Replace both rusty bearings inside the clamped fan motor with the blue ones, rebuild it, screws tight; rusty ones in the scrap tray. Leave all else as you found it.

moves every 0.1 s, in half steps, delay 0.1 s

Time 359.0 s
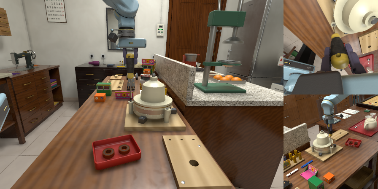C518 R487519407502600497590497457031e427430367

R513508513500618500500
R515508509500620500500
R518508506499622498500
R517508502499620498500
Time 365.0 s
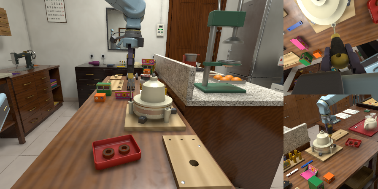C518 R493519409497600498463497407031e425436380

R513506487500620500500
R509506485500622500500
R506506485498620501500
R503506485498622501500
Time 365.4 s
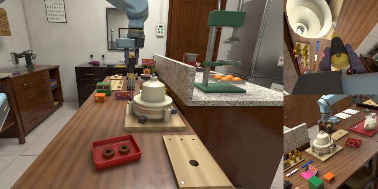C518 R495519406498600501405498469031e423438384

R499506486498622501500
R496506488500620500500
R495500491501600502500
R497488497501552502500
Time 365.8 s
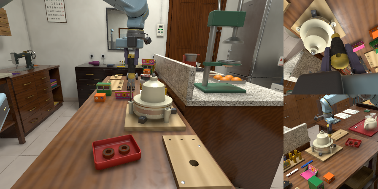C518 R495519403499600502413498550031e419440391

R498482504503494500500
R502488509503434500500
R504496515500394500500
R503500516500382500500
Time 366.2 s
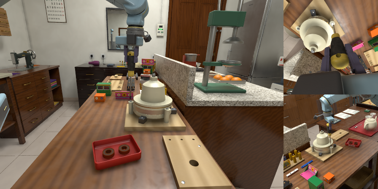C518 R495517404498600502403497525031e420439389

R495500517500382500500
R494500515500380500500
R491500515500382500500
R487498513501380502500
